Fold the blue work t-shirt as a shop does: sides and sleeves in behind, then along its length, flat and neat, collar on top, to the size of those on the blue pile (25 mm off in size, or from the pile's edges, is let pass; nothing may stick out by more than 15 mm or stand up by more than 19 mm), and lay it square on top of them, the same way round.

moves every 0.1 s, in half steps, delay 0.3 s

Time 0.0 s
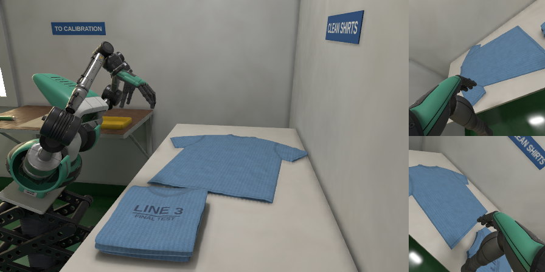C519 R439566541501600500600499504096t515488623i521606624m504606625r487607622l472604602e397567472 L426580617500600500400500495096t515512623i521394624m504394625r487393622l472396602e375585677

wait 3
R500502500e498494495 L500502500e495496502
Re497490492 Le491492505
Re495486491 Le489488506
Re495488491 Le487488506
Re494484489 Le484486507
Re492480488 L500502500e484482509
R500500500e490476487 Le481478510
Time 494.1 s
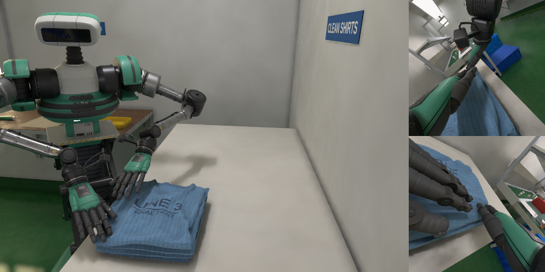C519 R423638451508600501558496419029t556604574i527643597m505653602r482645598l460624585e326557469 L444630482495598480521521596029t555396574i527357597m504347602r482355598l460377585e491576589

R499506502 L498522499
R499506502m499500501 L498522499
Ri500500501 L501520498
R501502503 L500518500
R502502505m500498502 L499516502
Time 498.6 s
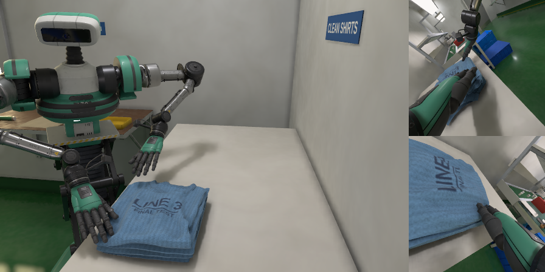C519 R423640453509600501558496419029t556604574i527644597m504653602r482645598l460624585e326559469 L450627525497599486521515597029t555396574i527356597m504347602r483355598l460377585e489548625

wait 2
Ri501498502
L501498498
R500492500 L509496488498498499500
R500484500 L520496478
R502478501 L525496469496498500500
R502474501i500499501 L527496465495498502500
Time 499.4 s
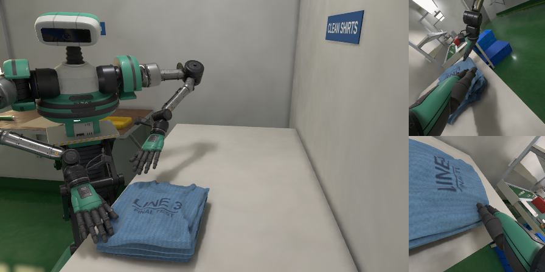C519 R423640453509600501558496419029t556604574i527643597m504653602r482645598l460624585e326559469 L451626525497599486521514597029t555396574i527356597m504347602r483355598l460377585e489548625

R500470500e499478497 L530496462495496502500
R501468498502500501500i499501499m501500500 L532496459494496500500
R501468498503502503500m500501499 L531498454494496500500
R501466498507504505500m500502498 L528498451493496501500
R502464501508504507500i500501499 L527500448493496501500
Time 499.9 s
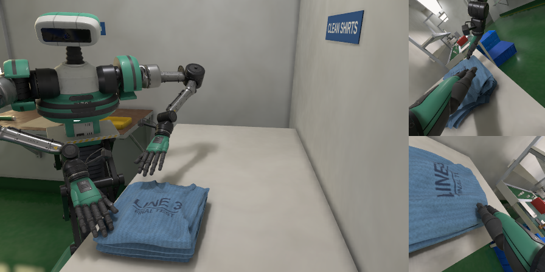C519 R424633453508600501558496419028t556604574i527642599m505652604r482645598l460624585e325554468 L458625516496598483518518597029t555396574i527356597m504347602r483355598l460377585e491553622

R502462501510504508500 L523500447494494500500
R499462502510504508500 L520500445494494500500e506532464
R499462502510504508500 L517500442491494501500
R499462502509504510500 L515502441491496501500
R501462503509504510500 L515506441494496500500
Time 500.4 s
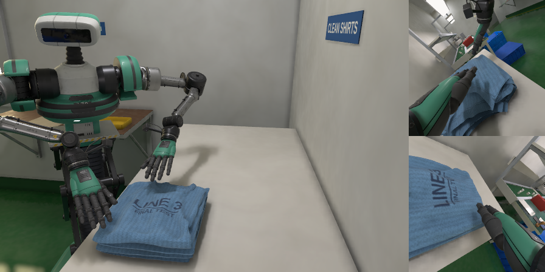C519 R424625453503600508555505417030t556604574i527643597m505654602r482645598l460624585e326549468 L465625503497597477514523596029t555396574i527356597m504347602r483355598l460377585e492562614

R500462504510506508500e514474501 L515506441494494500500
R500464506510506508500 L512508442491494501500
R498464506508504507500 L510510444491496501500
R498464506507504509500 L507512445494496500500
R498466506508504507500 L506512447494494500500
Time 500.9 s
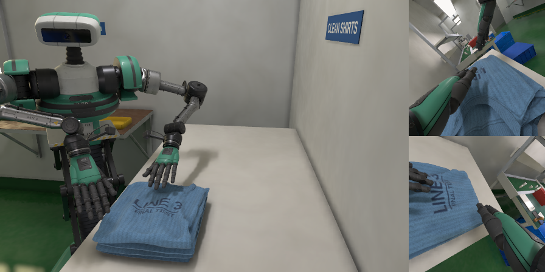C519 R423615454496599516550516415030t556604574i527643597m505654602r482645598l460624585e329543468 L469626487497596471510529595029t555396574i527356597m504347602r483355598l460377585e492571604

R500470506508504507500 L506512448494494500500
R498472506506504507500 L506512453494496500500
R498472506506502507500 L505510455494498500500
R498476506506502507500 L503512460496496500500
R500480506507502505500 L501510466496496500500
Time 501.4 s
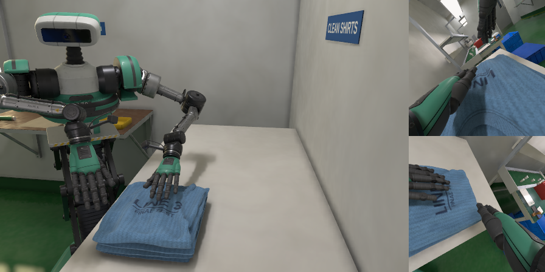C519 R422606456490597523546525415030t556604574i527643597m505654602r482645598l460624585e331540469 L471629472498594466506534594029t555396574i527356597m504347602r483355598l460377585e490580593

R500486504 L500506478
hold
hold
hold
hold
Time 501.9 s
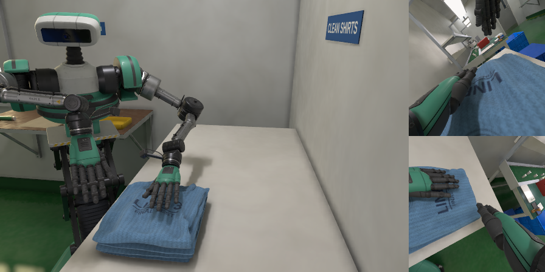C519 R422601458486595527543530415030t556604574i527643597m505654602r482645598l460624585e332539469 L472631464498593463504537593029t555396574i527356597m504347602r483355598l460377585e487584587

L500500500
L501502496
L500506494
L499508493498500499500
L499508493
L499508493
L499508493
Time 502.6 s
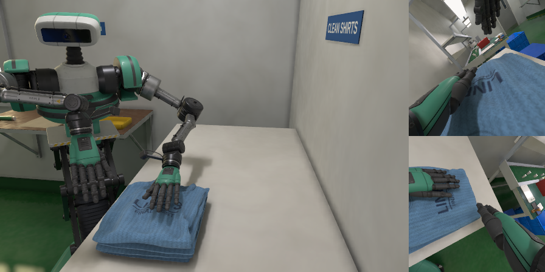C519 R422601458486595527543530415030t556604574i527643597m505654602r482645598l460624585e332539469 L472632463498593462504538593029t555396574i527356597m504347602r483355598l460377585e487584586

L499508493
L499508493498500499500
L500510494
L500510494497500501500
L499510493
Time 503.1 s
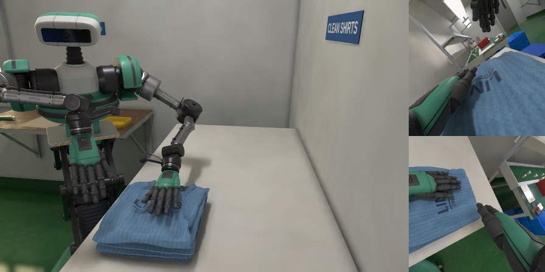C519 R422601458486595527543530415030t556604574i527643597m505654602r482645598l460624585e332539469 L472635461499592462504538592029t555396574i527356597m504347602r483355598l460377585e486586584

L498510495
L499510497498500499500
L501510498
L501510498
L499510497
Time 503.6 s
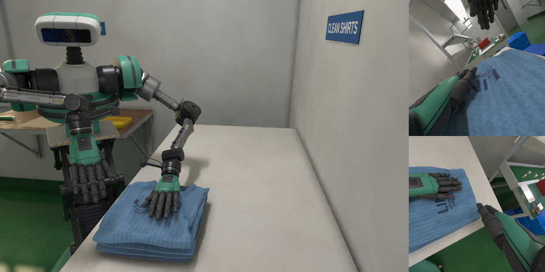C519 R422601458486595527543530415030t556604574i527643597m505654602r482645598l460624585e332539469 L472637459498592460504540592029t555396574i527356597m504347602r483355598l460377585e485588583

L498512499
L500512500
L500512500
L500512500
L500512500
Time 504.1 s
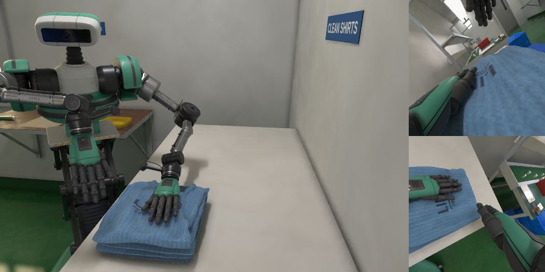C519 R422601458486595527543530415030t556604574i527643597m505654602r482645598l460624585e332539469 L471640459499591460504540591029t555396574i527356597m504347602r483355598l460377585e484589582

L500510500
L499510502
L499512502
L500514500t500501501r499500499
L500512500
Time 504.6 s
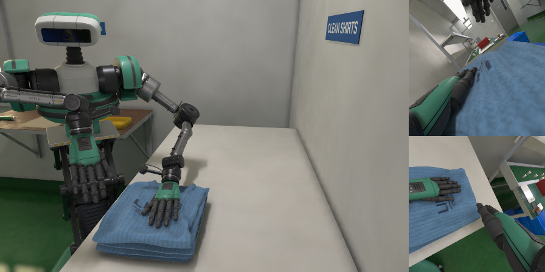C519 R422601458486595527543530415030t556604574i527643597m505654602r482645598l460624585e332539469 L472643459499591459504541591029t555396574i527356597m504347602r483355598l460377585e483590582

L500514500t501501501
L500514500r499500499
L500516500m500499500r499500499
L502516501r499500498
L502518501r499500497
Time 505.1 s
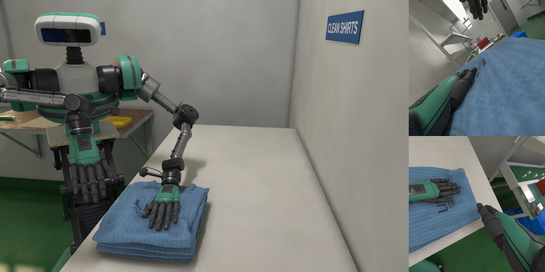C519 R422601458486595527543530415030t556604574i527643597m505654602r482645598l460624585e332539469 L471646459499591459504541591029t555396575i527356597m504347602r483357600l460377585e482591582

L501520503m500501501r499499496l500500499
L499520502t501500500r499497492l500500499
L500522500i500501500m500502501r499497494l500500499
L502524501r499499497l500501499
L501524503t502501500m500502502r500501502l500501499
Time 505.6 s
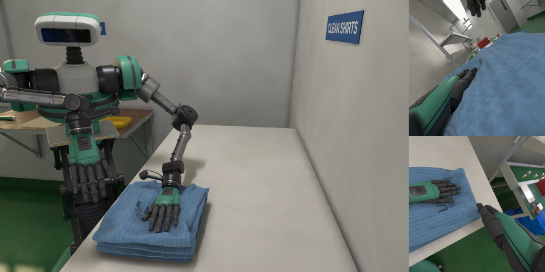C519 R422601458486595527543530415030t556604574i527643597m505654602r482645598l460624585e332539469 L471648459499591458504542591030t555396574i527356597m504345601r482356596l460377586e481592581

L501500498500500500500m500503503r501501504l500501498
L502498501502500501500t502501501i499501501m500503504r501501505l499500497
Lm500503504r501503505l499498494
Lr500502503l499497495
Lt501501501i500500501m500503503l499496495
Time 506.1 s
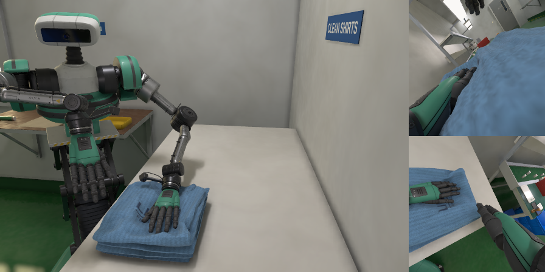C519 R422601458486595527543530415030t556604574i527643597m505654602r482645598l460624585e332539469 L472648458499590457504543590030t556396574i527357596m505346600r482354594l460378586e481592581

Lt500501501l500500502
Ll501502505
Li500501501m499502502r500501502
hold
Lr500502502l500502502
